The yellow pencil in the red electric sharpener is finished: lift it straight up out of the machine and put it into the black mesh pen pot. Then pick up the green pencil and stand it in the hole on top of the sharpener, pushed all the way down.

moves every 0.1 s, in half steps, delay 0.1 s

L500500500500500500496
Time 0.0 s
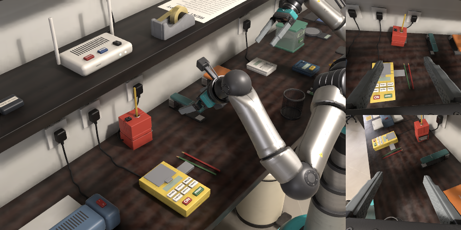C537 R575697615438560450456527586080e665700627 L506684507458565564568475570080e567691434

L493506511505500506500
L481518530513498513490
L467532553520498522500
L456544572525496528483
L451554583523496528500
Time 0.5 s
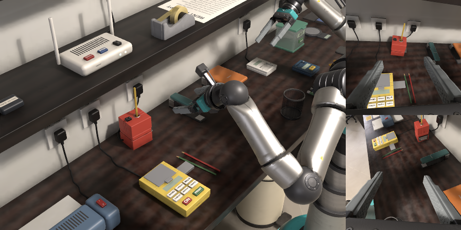C537 R575697615438560450456527586080e665700627 L500689515451553569570476568079e569696435

L448558587516494527482e487516515
L450560587512494523500
L452560587508496519500
L451562585503496516494
L449564585499494512500
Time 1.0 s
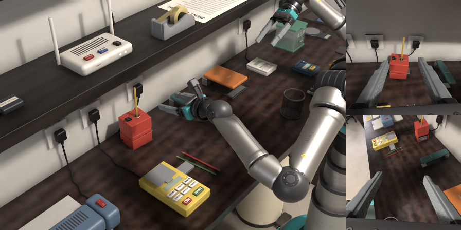C537 R575697615438560450456527586080e665700627 L486705538438533572571483569053e564701441

L448564587495494510494
L446564589489494507500
L443566585484494503493
L443564579480494498500
L450556565477494494495
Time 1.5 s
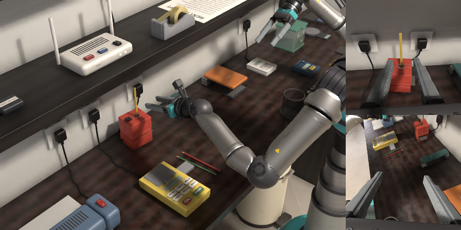C537 R575697615438560450456527586080e665700627 L471723560433535565567493574038e553715466

L458542546477496492500
L472526527483496493500
hold
hold
L500500498
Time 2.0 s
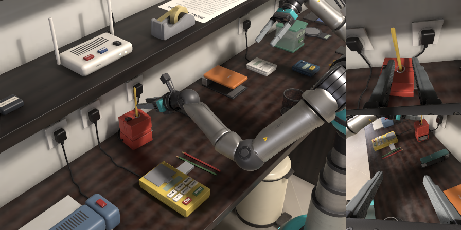C537 R575697615437560450456527586080e665700627 L463731568433547557565500576033e546715484

hold
L490506503500500500494
L479512508
L471516513500500500492
L469516515
L471516515500500500497
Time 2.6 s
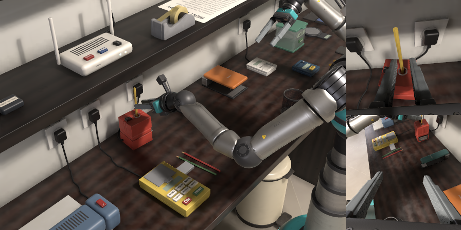C537 R575697615438560450456527586080e665700627 L459733570433547557565500576023e545714487

L475514514
L483510512
hold
hold
hold
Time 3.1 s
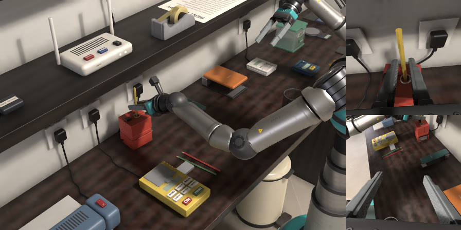C537 R575697615438560450456527586080e665700627 L454736573433547558565499576020e543712493

L500500498498500500480
hold
L500500500
hold
hold
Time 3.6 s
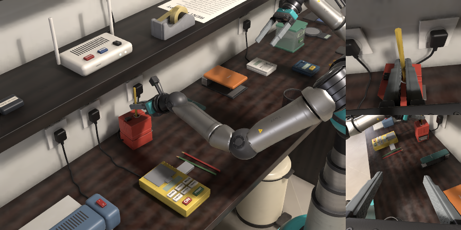C537 R575697615438560450456527586080e665700627 L454736572433547557565500576006e543712493

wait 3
L500482500
L500464500
L498448500
L500444500
L500450500
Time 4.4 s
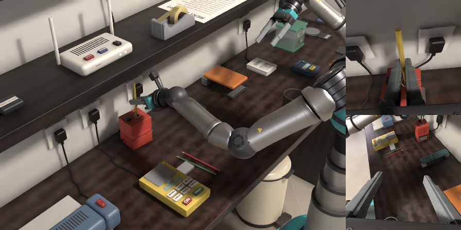C537 R575697615438560450456527586080e665700627 L454730573433547557565500576006e542711492

L502462500
L520476502500506500500e494492482
L543486504500512500500e501498470
L571498508500518500500e510508459
L593508512500522498500
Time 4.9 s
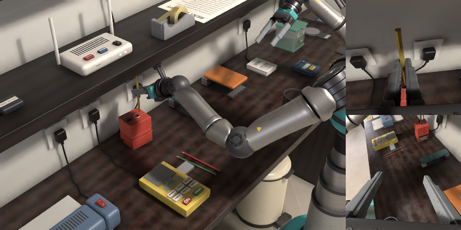C537 R575697615438560450456527586080e665700627 L458720573435547560568501573006e540708488

L612522514500524498500
L622530519500528498500
L627534525500530498500
L625532529500532498500
L626520537498534498500
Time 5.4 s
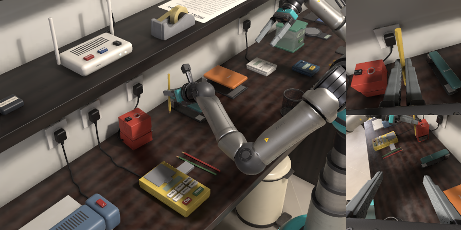C537 R575697615438560450456527586080e665700627 L488726578451548573583500556006e547713477

L626504543498536498500
L626492543498534498500
L626486541498534498500
L628486537498532498500e496502520
L627490533498532498500
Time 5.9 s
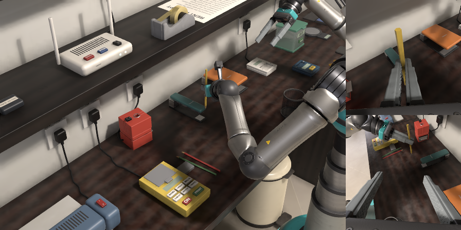C537 R575697615438560450456527586080e665700627 L522727589476550583596500527005e549716477

L629498529496530500500
L629504527496530500500
L629506525498528500500
L629506523498528498500
L631500522496530500500
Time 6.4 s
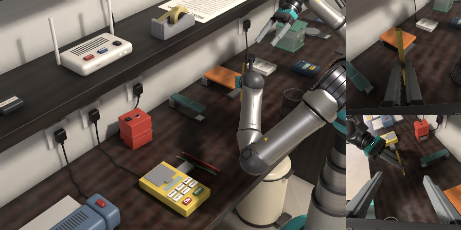C537 R575697615438560450456527586080e665700627 L556727598500552585600501500005e551720485

L629492527496532500500
L627488529496532500500
L625488529496532500500
L615492528496530502500
L603498527494528503500
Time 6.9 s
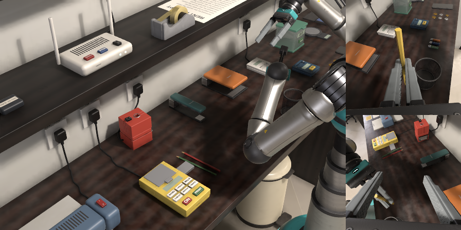C537 R575697615438560450456527586080e665700627 L591725606524555580596500472005e556725503

L582504521496524502500
L559506513498518500500
L531504505500510500500
L508500501500504500500
hold
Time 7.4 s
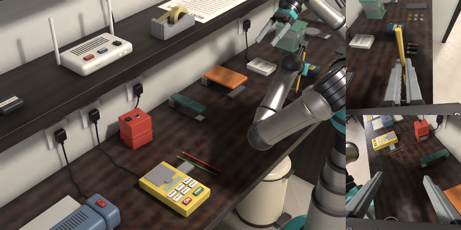C537 R575697615438560450456527586080e665700627 L610726611537558572589500454005e561724517

L498500500
L498506500
L496528500498500500500
L494552501
L490570501496500502500
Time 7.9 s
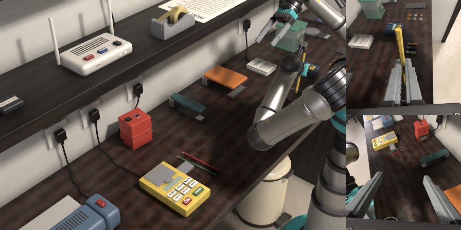C537 R575697615438560450456527586080e665700627 L610728611538558572589500454005e561725516

L490578499
L494570501498500502500
L496556500498498502500
L498546500
L498538500498500500516
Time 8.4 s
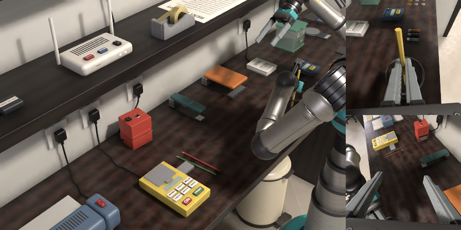C537 R575697615438560450456527586080e665700627 L608746611536561570589500454005e563728509

L498522500
hold
hold
hold
L500500500
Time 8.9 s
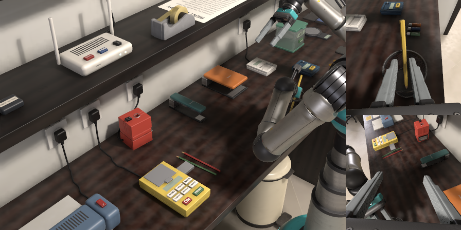C537 R575697615438560450456527586080e665700627 L608752611536562570589500454021e564729508

hold
hold
L490484481
L481470466
L479468462498494500500
L477472468496488500500
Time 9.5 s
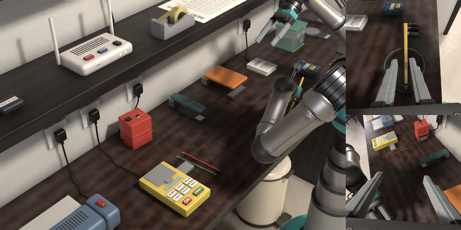C537 R575697615438560450456527586080e665700627 L606748607536562570589500454021e562728505

L465476465494476503500e494500472
L444480457490464503500
L421490445488456503500
L404498438488456503500
L396506433490460501500
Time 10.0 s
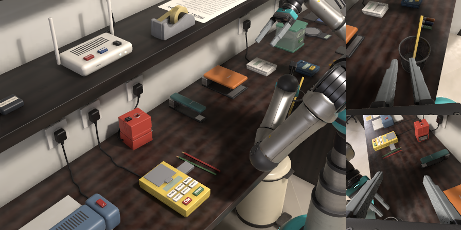C537 R575697615438560450456527586080e665700627 L593742596516567572598500478021e560728495

L392514433490462501500
L394518433490466499500
L396520433490468499500
L397518429492468499500
L401518425492468499500
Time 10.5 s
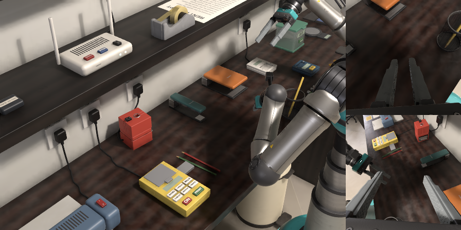C537 R575697615437560450456527586080e665700627 L565746577492574567599500512021e556721474

L403520422492468499500e487440425
L404520418490468497500
L406520416490466497500
L408524416492464497503
L410530416491462495500
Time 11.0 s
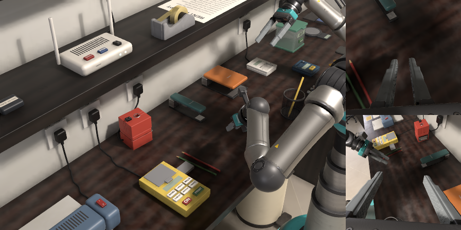C537 R575697615437560450456527586080e665700627 L539750555475579556591500541021e553705454

L410536420489458493500
L419542429489456493500
L433546442489454493500
L457542464491460493500
L480532482493472495500
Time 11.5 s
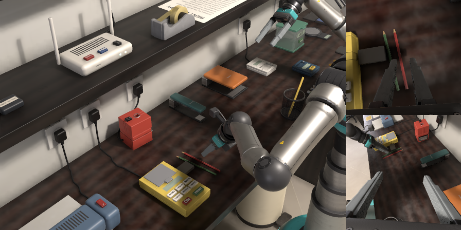C537 R575697615437560450456527586080e665700627 L517760534462585537568499573024e554699448

L493516493496486498500
L498504498
hold
L502500500500500500500
hold
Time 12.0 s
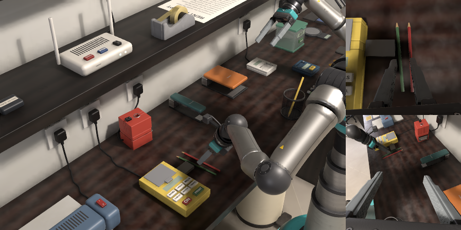C537 R575697615438560450456527586080e665700627 L514764532459587529558500582024e555704450

L498502500500500500491
L492510497
L487520493
L491524495e500500500
L496522498
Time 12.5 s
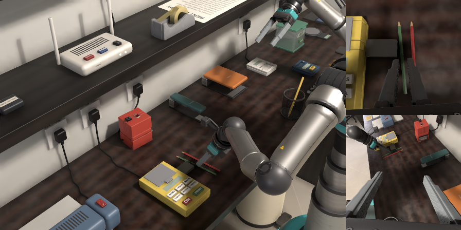C537 R575697615438560450456527586080e665700627 L513767531459587529558500582015e556704450

L498518500
L500516500
L500510500
L500504500
hold
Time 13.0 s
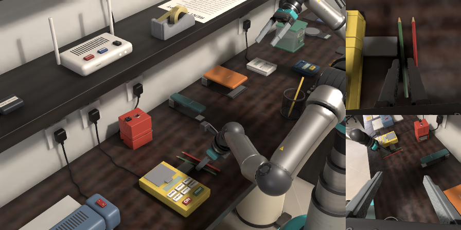C537 R575697615438560450456527586080e665700627 L512771531459587529558500582015e556705451

L500500500500500500484
hold
hold
hold
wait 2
L500482500502496500500
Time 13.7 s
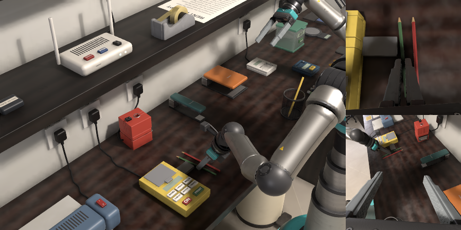C537 R575697615438560450456527586080e665700627 L512771531459587529558500582006e556705451

L498462500506490497500
L496452500515476493500
L492450505527460490500
L485444509535450487500
L479440514539446484500
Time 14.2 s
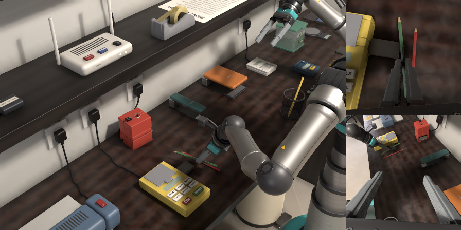C537 R575697615438560450456527586080e665700627 L511761531457585532542488590006e556703448

L474440518541446482500
L468440521540448480500
L464442525540448480500
L460444528542448480500
L457446530542450478500e495534539
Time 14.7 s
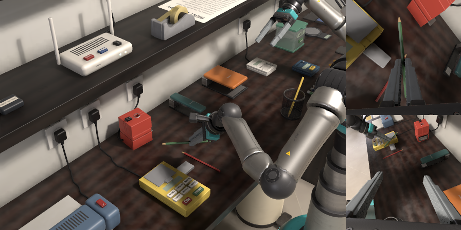C537 R575697615438560450456527586080e665700627 L504745536453578540491450586006e559709451

L455448530544452476500
L455450532544452476500
L455450532544452476500
L453454532544454474500
L453458532546456472500
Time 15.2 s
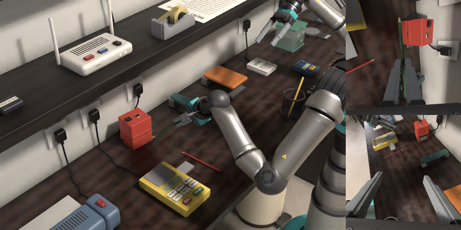C537 R575697615438560450456527586080e665700627 L492732544448570548446429545006e557718464

L455460532546458472500
L457462532546458472500
L458466530545458470500
L460470530547458468500e493508561
L462474527547460468500e497506558
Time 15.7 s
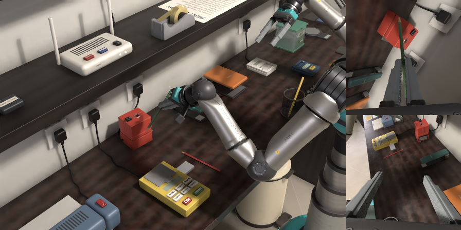C537 R575697615438560450456527586080e665700627 L480721552445562556421441487006e555723483

L466478525547462468500
L472482523547464468500
L476484520547466468500
L481490516540472472500
L489494511530480479500
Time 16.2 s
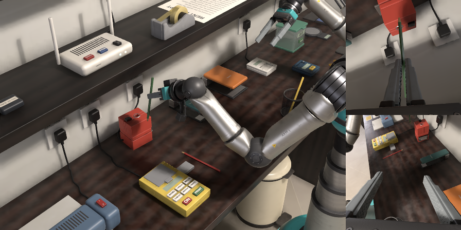C537 R575697615438560450456527586080e665700627 L472716559441553562422483440006e556725499

L494498505515488489500
hold
hold
L478500518500500500500
L455500536
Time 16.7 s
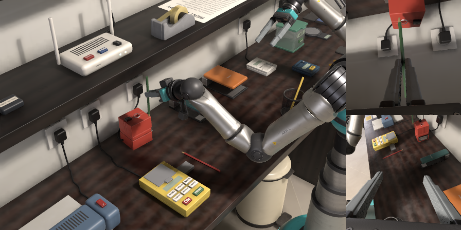C537 R575697615438560450456527586080e665700627 L470716560440550563428500431006e557725503

L449504541498500500500
L457506534
L472508523
L483514516
L493514507
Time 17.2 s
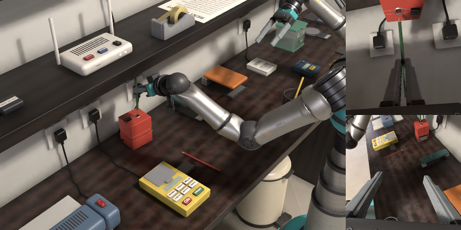C537 R575697615437560450456527586080e665700627 L459717569441551563427500431006e550718510

L498512502
L500512500
L500512500
L500514498
L500514498
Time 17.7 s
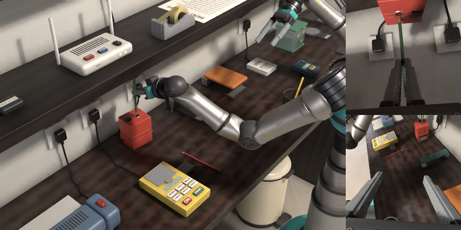C537 R575697615438560450456527586080e665700627 L458721570440550562428500431006e551719510

L500510500
hold
hold
hold
L500516500
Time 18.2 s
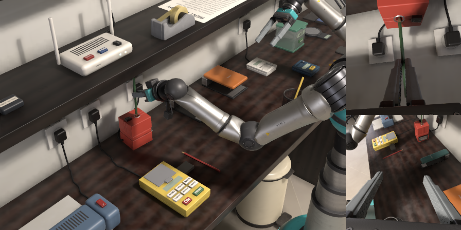C537 R575697615438560450456527586080e665700627 L458723570440550562428500431006e551719510

L500532500
L500542500
L500544500
L500538500
L500528500
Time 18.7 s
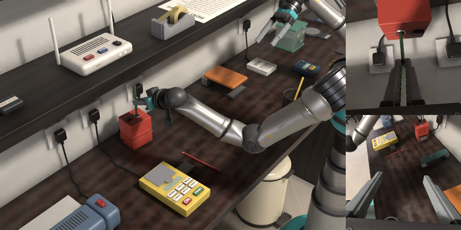C537 R575697615438560450456527586080e665700627 L458732570440550563428500431006e554721509

L500516500
L502512500498500498500
hold
hold
L500510500498500496516
L500508500498500496522
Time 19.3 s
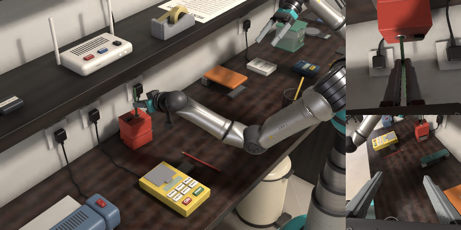C537 R575697615437560450456527586080e665700627 L458733570440549563428499431006e554722509

hold
L502494500500500500516
L513488487
L526484474500500500505
L538482458
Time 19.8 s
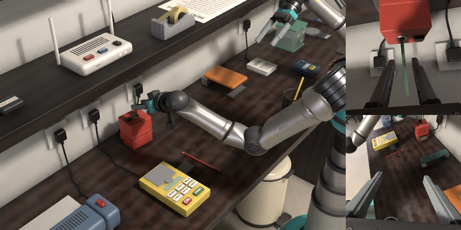C537 R575697615438560450456527586080e665700627 L460733568440551562428500431036e555723508

L546480450500500500505
L550480447
L546482450500502498503
L538486458e519514462
L527490469500500500500e515510471
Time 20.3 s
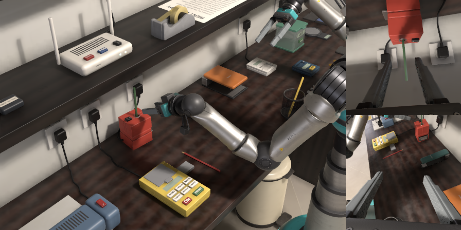C537 R575697615438560450456527586080e665700627 L472727555441551562427500431045e562730499

L515494485
hold
hold
hold
hold
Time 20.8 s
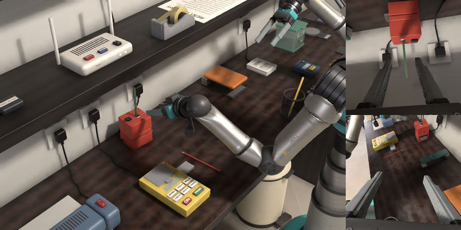C537 R575697615438560450456527586080e665700627 L475726552440551562428499431045e565731495

hold
hold
hold
hold
hold
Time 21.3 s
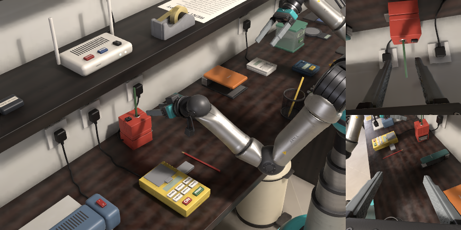C537 R575697615438560450456527586080e665700627 L475726552440551562428499431045e565731495

done
